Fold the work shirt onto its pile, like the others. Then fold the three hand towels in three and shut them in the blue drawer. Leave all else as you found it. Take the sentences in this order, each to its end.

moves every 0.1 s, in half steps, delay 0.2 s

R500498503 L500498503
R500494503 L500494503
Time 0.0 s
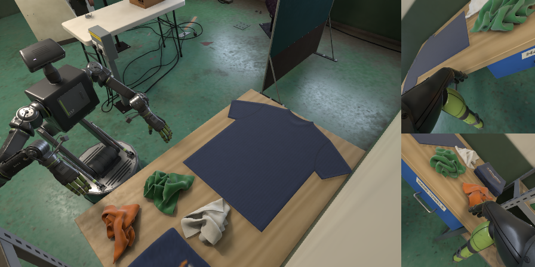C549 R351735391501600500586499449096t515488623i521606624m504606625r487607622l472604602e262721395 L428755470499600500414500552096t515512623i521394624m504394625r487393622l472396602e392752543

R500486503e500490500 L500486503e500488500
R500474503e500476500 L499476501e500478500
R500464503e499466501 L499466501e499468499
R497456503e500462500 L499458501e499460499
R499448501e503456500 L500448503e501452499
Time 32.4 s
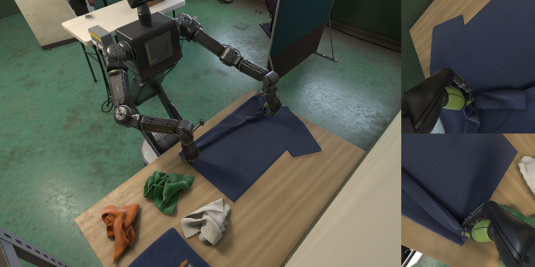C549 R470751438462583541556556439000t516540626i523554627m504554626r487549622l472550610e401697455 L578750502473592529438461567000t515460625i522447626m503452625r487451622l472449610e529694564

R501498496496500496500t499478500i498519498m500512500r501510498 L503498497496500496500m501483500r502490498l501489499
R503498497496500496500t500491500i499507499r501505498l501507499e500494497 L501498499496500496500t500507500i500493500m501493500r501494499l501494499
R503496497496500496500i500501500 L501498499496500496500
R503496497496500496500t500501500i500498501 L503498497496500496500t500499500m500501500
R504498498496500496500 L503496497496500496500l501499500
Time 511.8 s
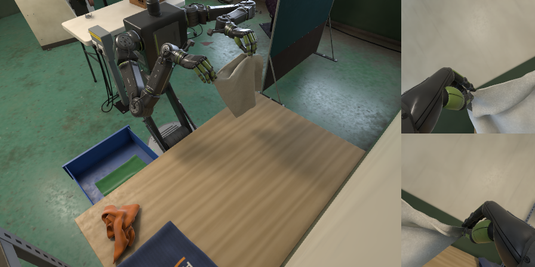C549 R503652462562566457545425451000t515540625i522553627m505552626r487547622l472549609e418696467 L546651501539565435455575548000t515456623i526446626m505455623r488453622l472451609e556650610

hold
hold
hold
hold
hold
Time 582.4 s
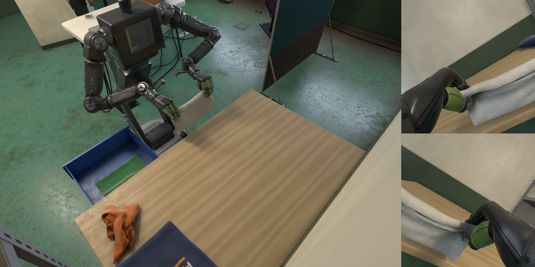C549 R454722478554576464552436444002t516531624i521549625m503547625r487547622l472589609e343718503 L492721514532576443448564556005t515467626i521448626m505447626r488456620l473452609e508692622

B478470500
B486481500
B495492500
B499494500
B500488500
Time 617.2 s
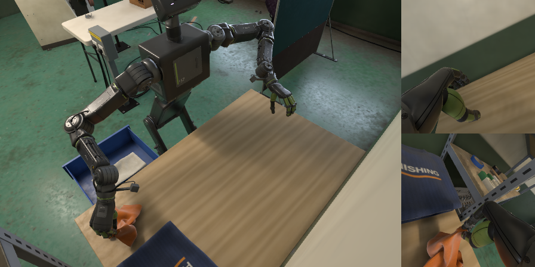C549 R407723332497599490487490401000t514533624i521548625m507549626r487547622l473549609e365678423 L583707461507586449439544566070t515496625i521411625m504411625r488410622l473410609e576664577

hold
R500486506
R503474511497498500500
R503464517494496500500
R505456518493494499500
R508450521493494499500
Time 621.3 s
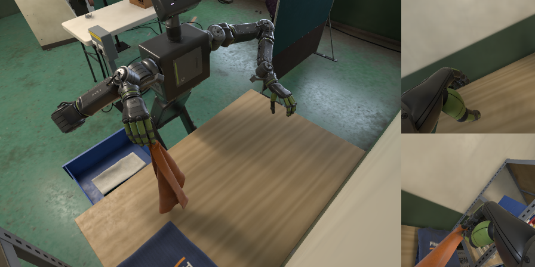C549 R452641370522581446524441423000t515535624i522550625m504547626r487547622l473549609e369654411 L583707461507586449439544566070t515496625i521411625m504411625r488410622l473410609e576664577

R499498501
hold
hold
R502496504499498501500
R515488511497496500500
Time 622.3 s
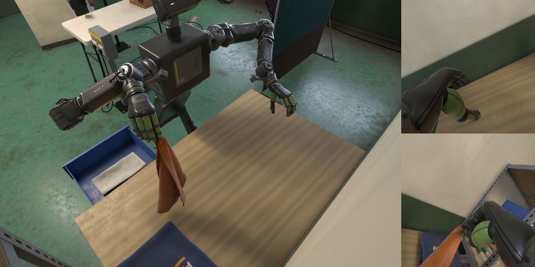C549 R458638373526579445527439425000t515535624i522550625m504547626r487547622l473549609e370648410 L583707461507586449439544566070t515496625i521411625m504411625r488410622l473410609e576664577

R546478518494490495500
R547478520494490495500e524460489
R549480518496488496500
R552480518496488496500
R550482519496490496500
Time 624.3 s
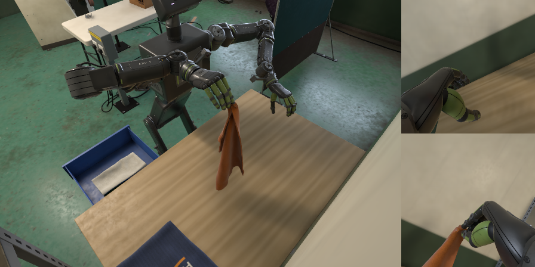C549 R514625393555566449540425447000t515535624i522550626m504547626r487547622l473549609e405609403 L583707461507586449439544566070t515496625i521411625m504411625r488410622l473410609e576664577

R543498527498492496500
R543498527498492496500
R542498525497492497500
R538498524497494497500
R529496519500494497500
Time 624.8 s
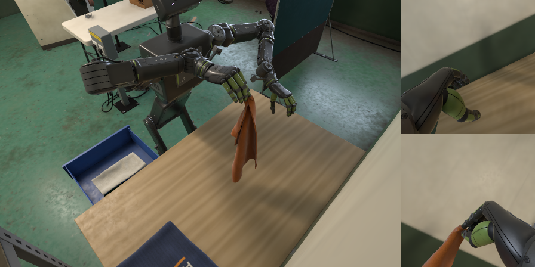C549 R527625400561563452542423452000t515535624i522550626m504547626r487547622l473549609e418605402 L583707461507586449439544566070t515496625i521411625m504411625r488410622l473410609e576664577

R519498515
R509498508
R500498503499498499500
hold
hold
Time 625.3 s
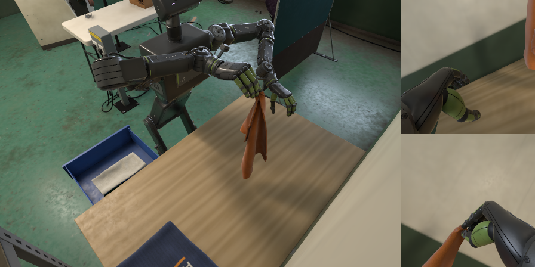C549 R535625404563562454543422454000t515535624i522550626m504547626r487547622l473549609e426603403 L583707461507586449439544566070t515496625i521411625m504411625r488410622l473410609e576664577

hold
hold
hold
hold
R493498499
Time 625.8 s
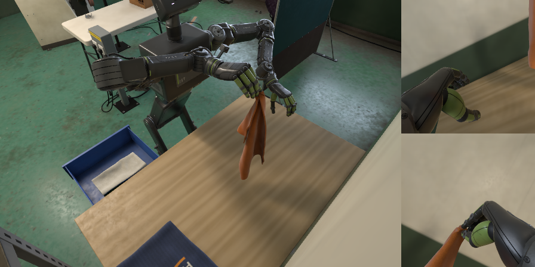C549 R535625404564562454543422455000t515535624i522550626m504547626r487547622l473549609e426603403 L583707461507586449439544566070t515496625i521411625m504411625r488410622l473410609e576664577

hold
hold
hold
hold
hold
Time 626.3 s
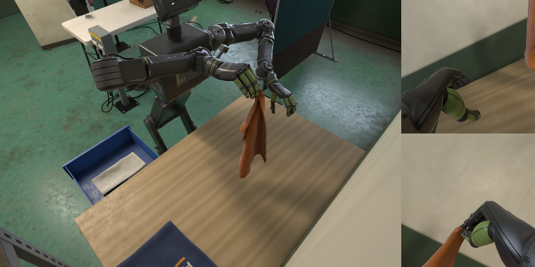C549 R535625404564562454543422455000t515535624i522550626m504547626r487547622l473549609e425603403 L583707461507586449439544566070t515496625i521411625m504411625r488410622l473410609e576664577

hold
hold
hold
hold
hold
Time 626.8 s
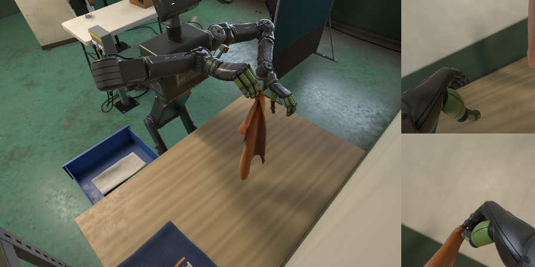C549 R535625404564562454543422455000t515535624i522550626m504547626r487547622l473549609e425603403 L583707461507586449439544566070t515496625i521411625m504411625r488410622l473410609e576664577

hold
hold
hold
hold
hold
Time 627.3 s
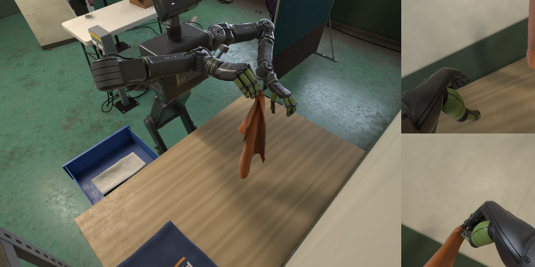C549 R535625404564562454543422455000t515535624i522550626m504547626r487547622l473549609e425603403 L583707461507586449439544566070t515496625i521411625m504411625r488410622l473410609e576664577

hold
hold
hold
hold
hold
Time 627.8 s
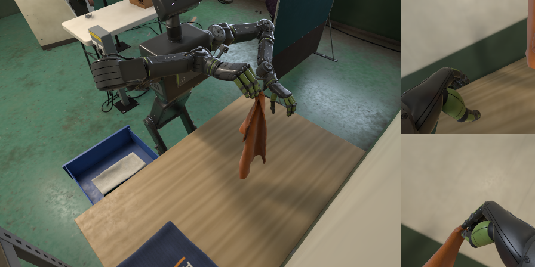C549 R535625404564562454543422455000t515535624i522550626m504547626r487547622l473549609e425603403 L583707461507586449439544566070t515496625i521411625m504411625r488410622l473410609e576664577

hold
hold
hold
hold
hold
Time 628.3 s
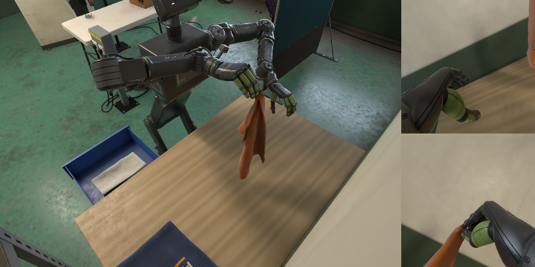C549 R535625404564562454543422455000t515535624i522550626m504547626r487547622l473549609e425603403 L583707461507586449439544566070t515496625i521411625m504411625r488410622l473410609e576664577

hold
hold
hold
hold
hold
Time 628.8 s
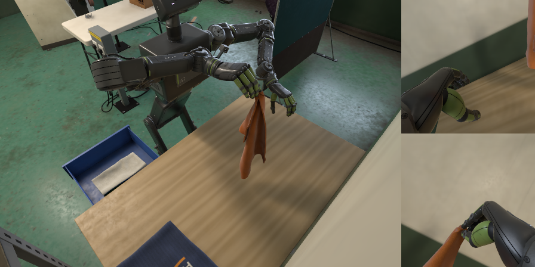C549 R535625404564562454543422455000t515535624i522550626m504547626r487547622l473549609e425603403 L583707461507586449439544566070t515496625i521411625m504411625r488410622l473410609e576664577

hold
hold
hold
hold
hold
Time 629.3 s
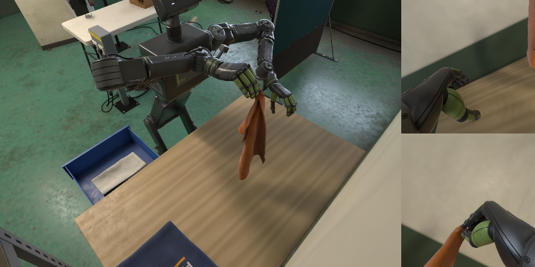C549 R535625404564562454543422455000t515535624i522550626m504547626r487547622l473549609e425603403 L583707461507586449439544566070t515496625i521411625m504411625r488410622l473410609e576664577

hold
hold
hold
hold
hold
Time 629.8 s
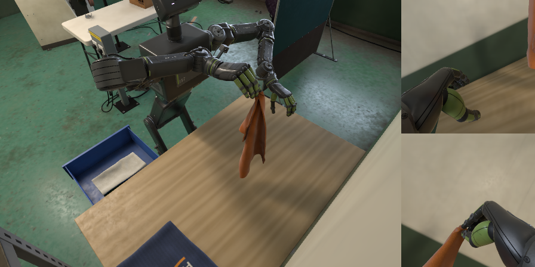C549 R535625404564562454543422455000t515535624i522550626m504547626r487547622l473549609e425603403 L583707461507586449439544566070t515496625i521411625m504411625r488410622l473410609e576664577

hold
hold
hold
hold
hold
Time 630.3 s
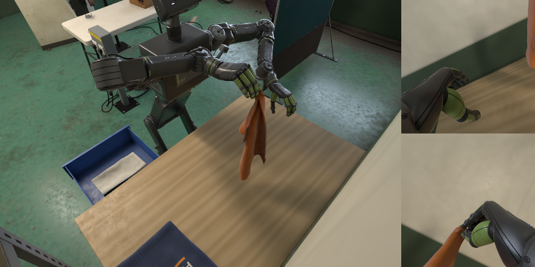C549 R535625404564562454543422455000t515535624i522550626m504547626r487547622l473549609e425603403 L583707461507586449439544566070t515496625i521411625m504411625r488410622l473410609e576664577

hold
hold
hold
hold
hold
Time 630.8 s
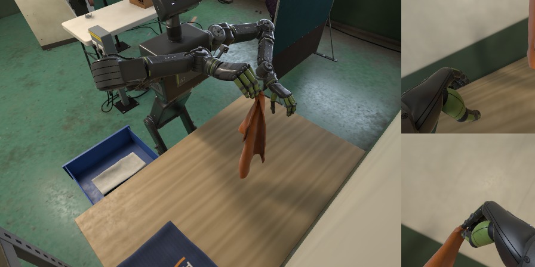C549 R535625404564562454543422455000t515535624i522550626m504547626r487547622l473549609e425603403 L583707461507586449439544566070t515496625i521411625m504411625r488410622l473410609e576664577

hold
hold
hold
hold
hold
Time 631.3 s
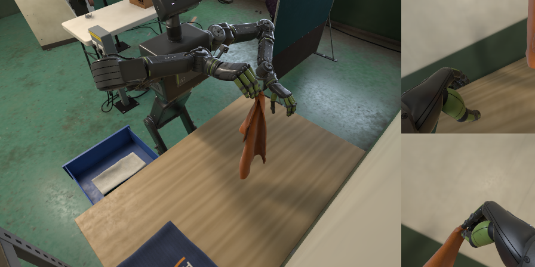C549 R535625404564562454543422455000t515535624i522550626m504547626r487547622l473549609e425603403 L583707461507586449439544566070t515496625i521411625m504411625r488410622l473410609e576664577

hold
hold
hold
hold
hold
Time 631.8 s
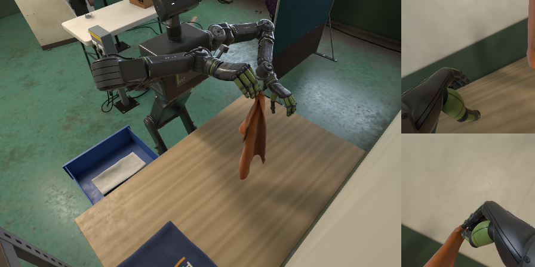C549 R535625404564562454543422455000t515535624i522550626m504547626r487547622l473549609e425603403 L583707461507586449439544566070t515496625i521411625m504411625r488410622l473410609e576664577

hold
hold
hold
hold
hold
